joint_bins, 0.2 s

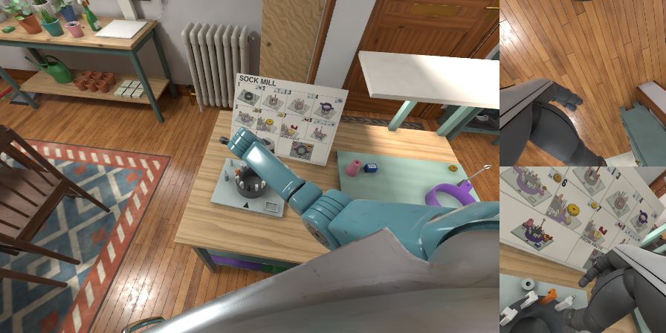R joints 29 1 -22 69 -27 -88 83, 520 -238 893, 2 -2 -100, 45 -89 2, 24, tips 15 20 124, 15 75 125, 7 43 74. L joints -45 15 -1 66 2 -56 -1, -258 381 718, -95 20 -25, -27 -9 96, 96, tips 15 12 123, 21 -106 124, 4 -106 125. Torso joints 457. Base. Head -21 54. Camera 96 -26 1505, 55 -21 -81, -36 -93 0

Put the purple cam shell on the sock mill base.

119 136 132 154 130 116 120 76 128 128 128 128 128 128 128 128 128 128 128 128 128 128 128 128 255 128 128 128 128 128 128 128 128 128 128 128 128 128 128 128
